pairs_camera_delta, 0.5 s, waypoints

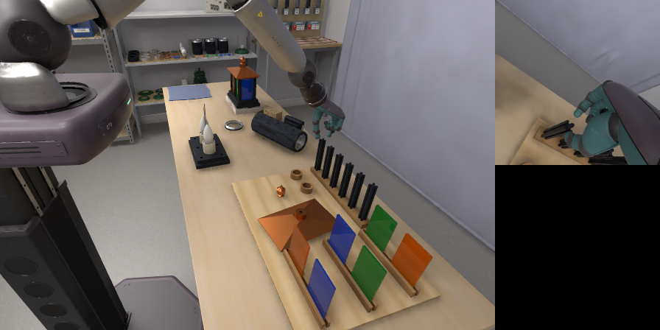R 247 -100 881, -1 82 57, 95 -16 26, 14, tips 15 26 125, 15 67 125, 6 43 74, -10 40 66, -22 39 60. Base. Camera 578, 1 -83 -56

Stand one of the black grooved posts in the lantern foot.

position x=-1 y=+29 z=+20 rotation rx=-0.1 ry=+0.3 rz=-0.3 grip=+1 thumb thumb_x=-1 thumb_y=+0 thumb_z=+0 index index_x=+0 index_y=+0 index_z=+0 middle middle_x=+0 middle_y=+0 middle_z=+0 ring ring_x=+0 ring_y=+0 ring_z=+0 little little_x=+0 little_y=+0 little_z=+0 | base forward=+0 left=+0 turn_left=+0.0
